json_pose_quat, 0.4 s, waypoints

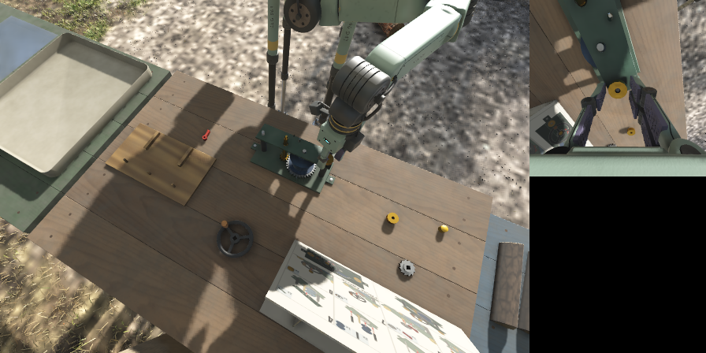R 651 169 935, 0 0 -100, -85 53 0, 38. Base. Camera 989 116 1496, -39 -14 -91, -29 96 -2
{"arm": {"position": [0.651, 0.169, 0.935], "rotation": [0.001, -0.483, 0.876, 0.001], "gripper": 0.038}, "base": [0.000, 0.000, 0.000]}

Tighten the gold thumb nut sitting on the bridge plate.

{"arm": {"position": [0.651, 0.169, 0.936], "rotation": [-0.001, -0.831, 0.556, -0.002]}}
